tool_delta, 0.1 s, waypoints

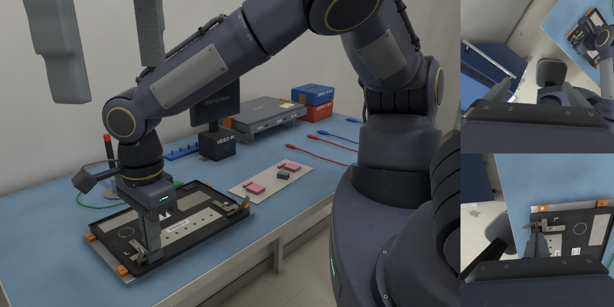R -141 376 497, 1 100 0, -68 0 74, 5. L -82 45 268, 0 100 0, 21 0 98, 110. Base. Camera 435, -1 40 92, 100 2 0

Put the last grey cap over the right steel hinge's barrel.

R491500468500500500523 L499500500500500500500 B500500500
